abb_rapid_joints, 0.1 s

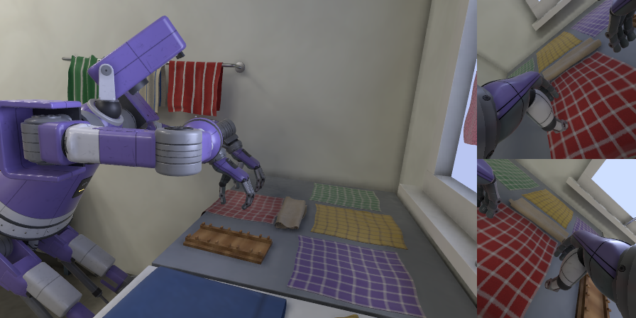R joints 128 12 -92 111 -125 99 -75, 494 62 833, 0 -1 -100, 99 -13 0, 55, tips 15 12 125, 21 82 125, 4 81 126, -12 82 121. L joints 79 65 -36 125 56 -79 39, 514 247 826, 0 0 -100, -99 15 0, 55, tips 15 -12 125, 21 -81 126, 4 -82 125, -12 -83 122. Torso joints 260. Base. Camera 593 -818 1157, -11 97 -21, 99 12 6
T_ROB_R: MoveAbsJ [127.9,11.7,-91.5,111.1,-124.7,99.1,-75.4], vmax, fine, tool0;
T_ROB_R: g_MoveTo 54.8;
T_ROB_R: Set_thumb [14.8,11.8,124.8];
T_ROB_R: Set_index [21.2,81.8,125.3];
T_ROB_R: Set_middle [3.5,81.4,125.6];
T_ROB_R: Set_ring [-12.5,82.0,121.4];
T_ROB_L: MoveAbsJ [79.1,64.9,-35.7,125.1,56.5,-79.5,39.2], vmax, fine, tool0;
T_ROB_L: g_MoveTo 54.7;
T_ROB_L: Set_thumb [15.2,-12.0,124.6];
T_ROB_L: Set_index [20.9,-81.4,125.6];
T_ROB_L: Set_middle [4.1,-82.0,125.4];
T_ROB_L: Set_ring [-12.3,-83.0,121.9];
Set_torso [260.5];
Set_base [0.0,0.0,0.0];

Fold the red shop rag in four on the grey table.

T_ROB_R: MoveAbsJ [127.2,8.2,-92.1,108.1,-125.3,99.3,-74.4], vmax, fine, tool0;
T_ROB_R: g_MoveTo 54.7;
T_ROB_R: Set_thumb [14.9,11.6,124.8];
T_ROB_R: Set_index [21.1,82.0,125.3];
T_ROB_R: Set_middle [3.6,81.5,125.6];
T_ROB_L: MoveAbsJ [77.4,67.1,-34.8,123.6,57.6,-76.5,37.1], vmax, fine, tool0;
T_ROB_L: g_MoveTo 55.2;
T_ROB_L: Set_thumb [15.4,-11.6,124.8];
T_ROB_L: Set_index [20.9,-81.7,125.7];
T_ROB_L: Set_middle [4.1,-82.2,125.5];
T_ROB_L: Set_ring [-12.4,-83.6,121.9];
